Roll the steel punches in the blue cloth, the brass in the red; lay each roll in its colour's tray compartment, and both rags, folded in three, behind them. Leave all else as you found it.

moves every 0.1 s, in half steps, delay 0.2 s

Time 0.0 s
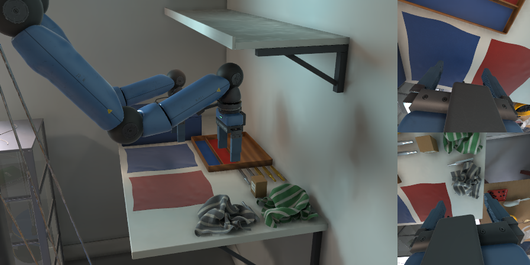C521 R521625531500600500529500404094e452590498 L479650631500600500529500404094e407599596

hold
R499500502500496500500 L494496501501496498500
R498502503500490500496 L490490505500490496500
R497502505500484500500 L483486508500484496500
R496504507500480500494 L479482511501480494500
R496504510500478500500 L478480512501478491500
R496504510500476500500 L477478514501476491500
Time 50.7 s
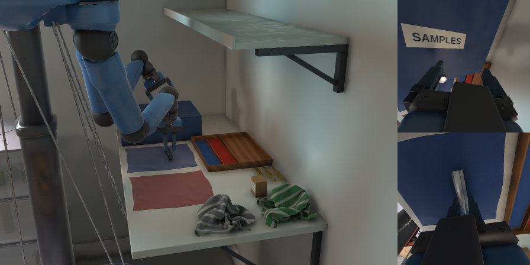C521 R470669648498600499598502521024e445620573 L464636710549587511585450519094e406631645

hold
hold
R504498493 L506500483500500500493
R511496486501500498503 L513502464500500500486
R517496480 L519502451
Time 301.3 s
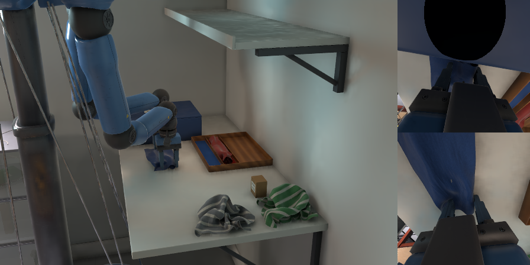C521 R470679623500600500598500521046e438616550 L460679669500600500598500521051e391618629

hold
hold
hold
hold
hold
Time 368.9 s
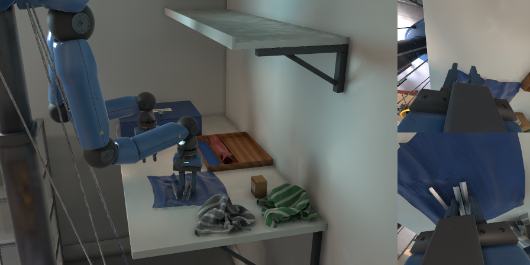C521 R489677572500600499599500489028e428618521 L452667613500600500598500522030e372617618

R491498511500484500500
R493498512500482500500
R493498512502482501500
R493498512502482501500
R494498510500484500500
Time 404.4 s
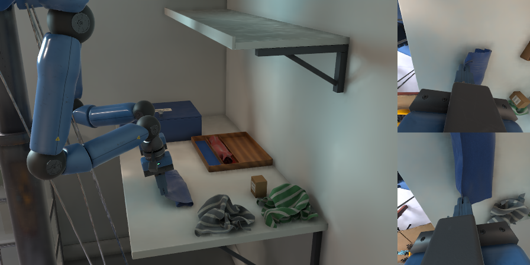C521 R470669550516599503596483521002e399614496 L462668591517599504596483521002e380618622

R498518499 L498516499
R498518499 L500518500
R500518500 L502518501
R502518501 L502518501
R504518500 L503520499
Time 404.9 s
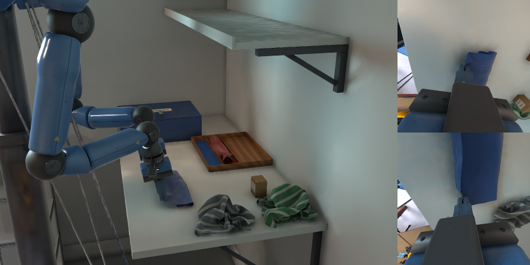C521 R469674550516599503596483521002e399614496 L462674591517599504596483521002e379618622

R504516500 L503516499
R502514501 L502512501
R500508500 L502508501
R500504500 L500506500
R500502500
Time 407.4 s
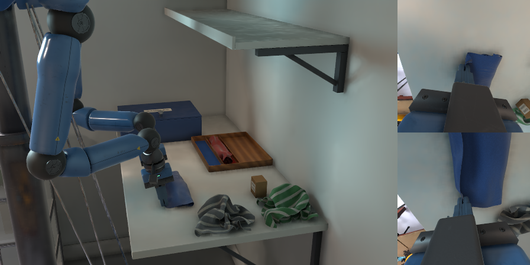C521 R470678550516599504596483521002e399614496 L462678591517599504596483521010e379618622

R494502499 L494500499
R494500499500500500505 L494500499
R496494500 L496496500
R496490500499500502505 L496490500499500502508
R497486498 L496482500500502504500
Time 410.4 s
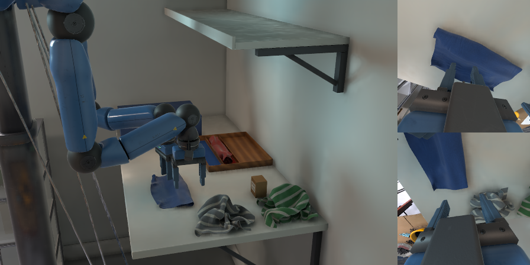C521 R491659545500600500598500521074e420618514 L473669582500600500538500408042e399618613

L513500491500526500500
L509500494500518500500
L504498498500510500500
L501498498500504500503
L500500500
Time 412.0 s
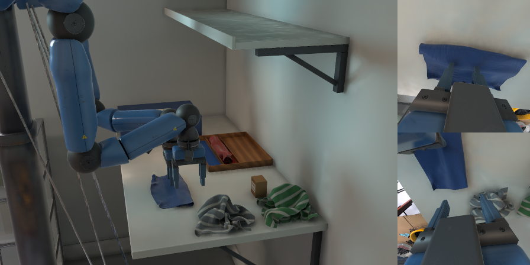C521 R491659545500600500598500521074e420618514 L476674580500600500521500402045e402617612

L500506500500500500497
L502504501500500500509
L504504500
L509504501
L514504504
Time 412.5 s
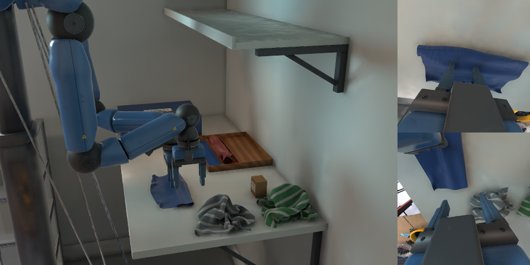C521 R491659545500600500598500521074e420618514 L477675580501600500521500402044e403617612

L517504506
L520506506
L523506505
L525504506
L528506508
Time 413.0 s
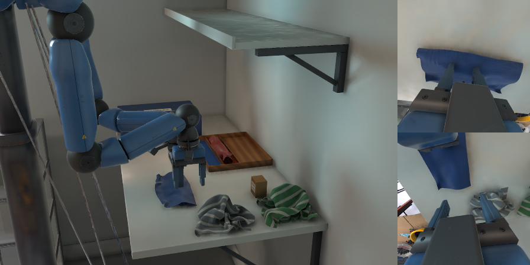C521 R491659545500600500598500521074e420618514 L482675581500600500521500402044e407616610

L530506509
L528506508
L528506508
L526506507
L524506508
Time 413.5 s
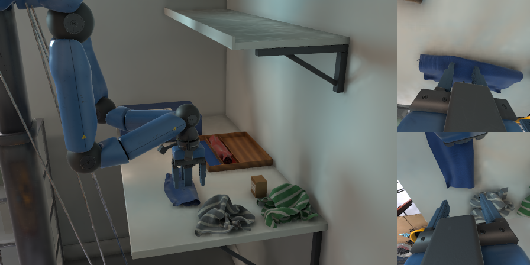C521 R491659545500600500598500521074e420618514 L490675583500600500521500402044e414614609

L520506506
L517506506
L511506505
L508506503
L503500502
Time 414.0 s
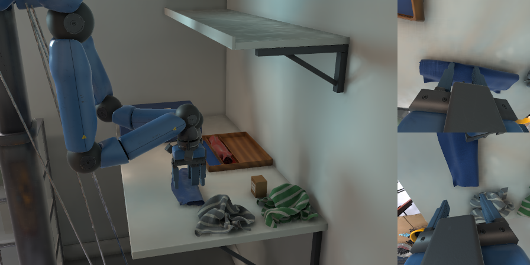C521 R491659545500600500598500521074e420618514 L495675584500600500521500402044e419613608

L499492502
L496482500
L494474499
L489476498
L483480497
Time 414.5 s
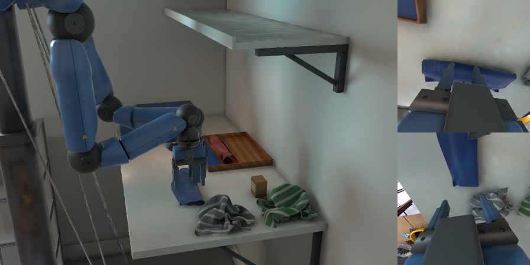C521 R491659545500600500598500521074e420618514 L495672584500600500521500402044e418613608

L477488495
L471494494
L469498493
L469498493
L480498497
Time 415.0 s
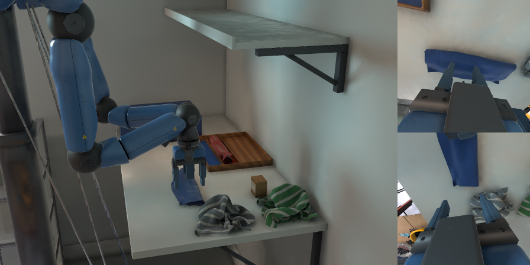C521 R491659545500600500598500521074e420618514 L487669583500600500521500402044e413615609

hold
L500500500
hold
L501502498
L498510499
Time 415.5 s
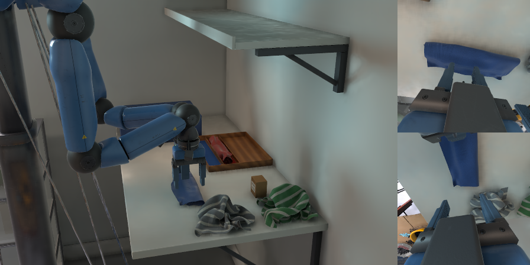C521 R491659545500600500598500521074e420618514 L486669582500600500521500402044e411615610

L497518501
L497522501
L498520499
L498518499
L500516500
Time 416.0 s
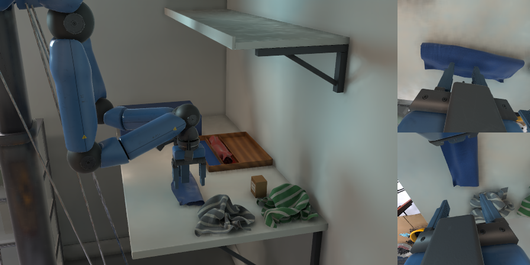C521 R491659545500600500598500521074e420618514 L485674582500600500521500402044e410615610

L500510500
L500506500
L502504501
L504504500
L511504502
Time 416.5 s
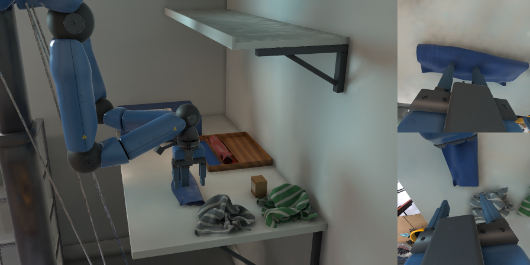C521 R491659545500600500598500521074e420618514 L486675582500600500521500402044e410615610

L514504504
L516504505
L518504504
L523504505
L526506507
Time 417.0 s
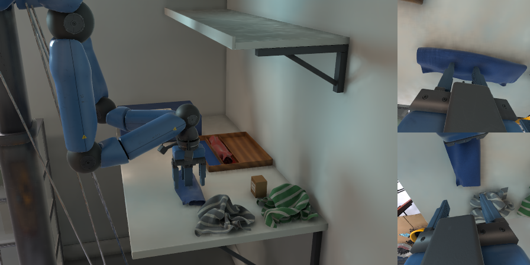C521 R491659545500600500598500521074e420618514 L490675583500600500521500402044e414614609

L526506507
L526506507
L528506508
L528506508
L525506509
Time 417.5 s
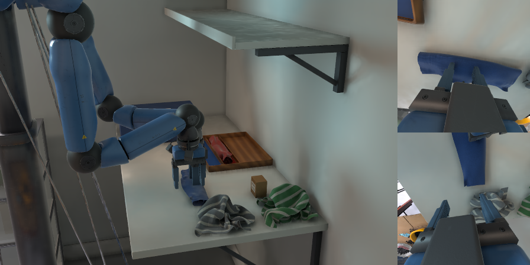C521 R491659545500600500598500521074e420618514 L497675584500600500521500402044e421612608

L522506507
L519506507
L517506506
L511506505
L508504503
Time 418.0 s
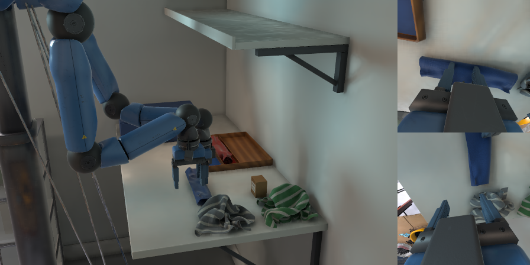C521 R491659545500600500598500521074e420618514 L504675586500600500521500402044e426610607

L503498502
L499490502
L497480501
L494474499500500500500
L489474498
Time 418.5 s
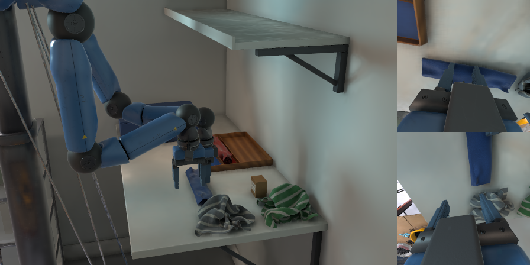C521 R491659545500600500598500521074e420618514 L504672586500600500521500402044e427610607

L488476497500500500503
L491484499500496500500
L493492500500492500506
L493494503500486500500
L493494507500480500509
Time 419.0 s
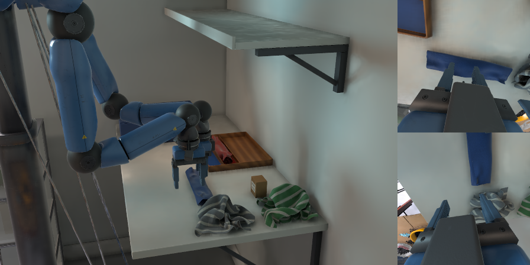C521 R491659545500600500598500521074e420618514 L501668586500600500526500403049e424611608

L494494510500474500500
L493496512500470500503
L493496512500466500500
L492496514499462502503
L492496514500462500500
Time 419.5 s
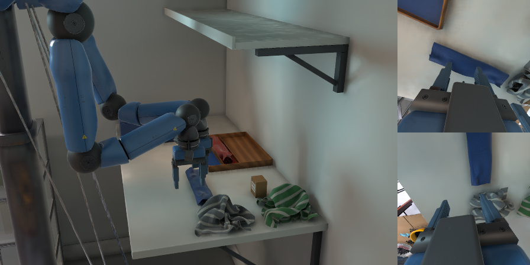C521 R491659545500600500598500521074e420618514 L499666589500600500551500414059e422612609

L494498513500464500500
L494498513500464500500
L494498513500464500504
L493498515502462501500
L493498515502462501503
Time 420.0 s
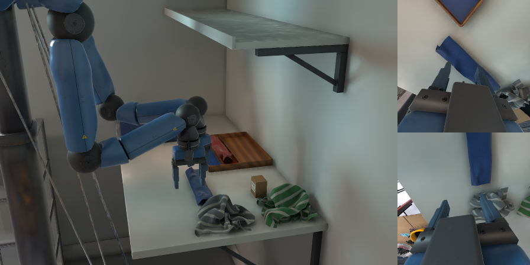C521 R491659545500600500598500521074e420618514 L498666593500600500578500438063e420613610

L494498513500464500500
L494498513500464500500
L494498513500464500500
L494498513500464500505
L494498513500462500500
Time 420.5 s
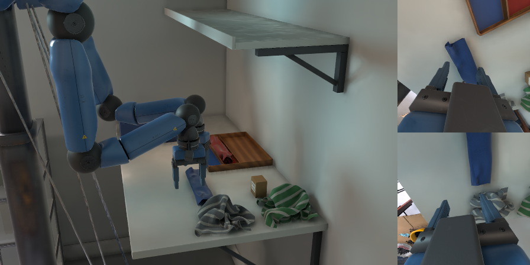C521 R491659545500600500598500521074e420618514 L496665596500600500594500465066e418613612

L494498513500462500500
L496498514500464500500
L496500514500464500506
L494500513500466500500
L495498511500468500503
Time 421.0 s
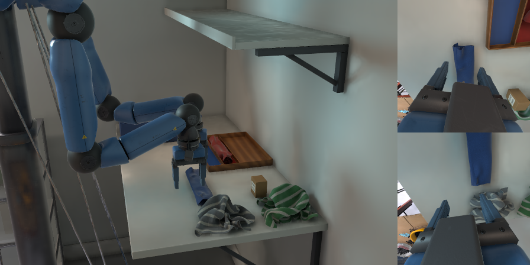C521 R491659545500600500598500521074e420618514 L495665600500600500600500500077e416614613

L496498510500474500500
L496498507500482500500
L498500503500490500500
hold
hold
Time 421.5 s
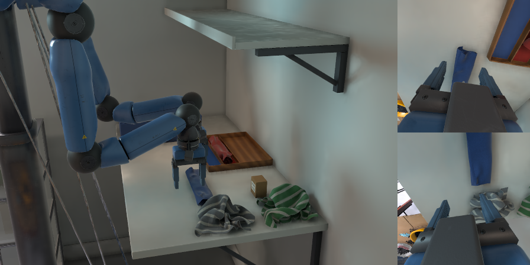C521 R491659545500600500598500521074e420618514 L494665602500600500598500522080e415614614

hold
R514510516 L500504500
R530522531500500500503 L502510501
R541530540 L503514502
R544534542500500500504 L504516500500500500497
R539534539 L504518500500500500497
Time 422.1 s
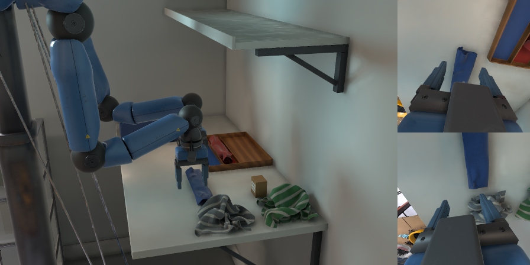C521 R497663550500600500598500521077e426618517 L494667602500600500598500521080e415614614

R530534531 L502520501
R515534517 L500522500
R504534505 L498526499
R500534500 L498530499
R498534499500500500497 L500532500
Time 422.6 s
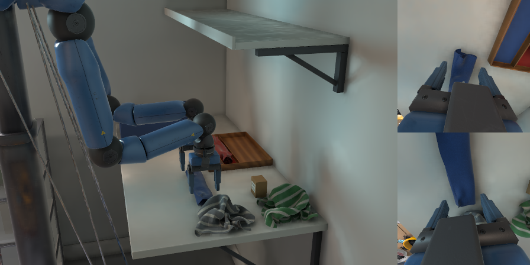C521 R504673557500600500598500521078e433617520 L495673602500600500598500522077e416614614

R498528499500500500497 L500526500
R500520500 L500520500
R500512500 L500512500
R500502500500500500497
hold
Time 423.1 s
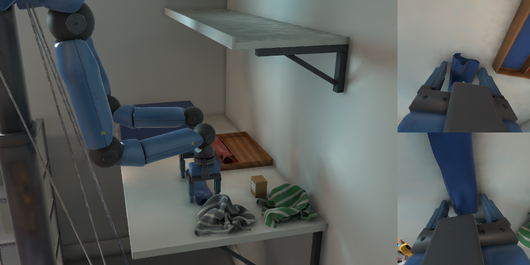C521 R503680557500600500598500521077e432617520 L495679602500600500598500522077e416614614

hold
R500502500500500500497
hold
hold
R500502500500500500492 L500500500500500500489
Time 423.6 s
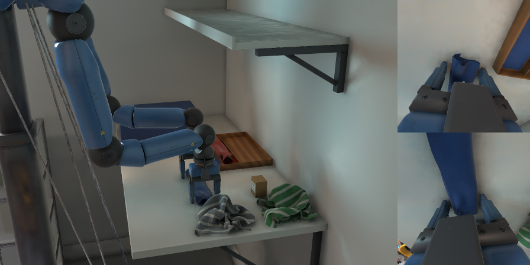C521 R503680557500600500598500521074e432617520 L495679602500600500598500522077e416614614

hold
hold
hold
hold
hold
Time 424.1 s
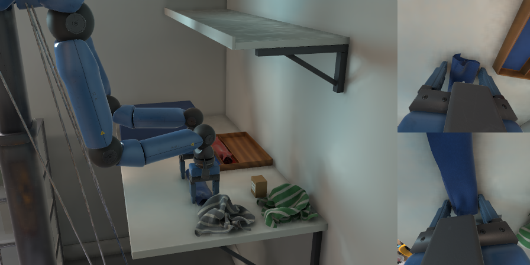C521 R503680557500600500598500521066e432617520 L495679602500600500598500522066e416614614

R500502500500500500490 L500500500500500500491
hold
hold
hold
hold
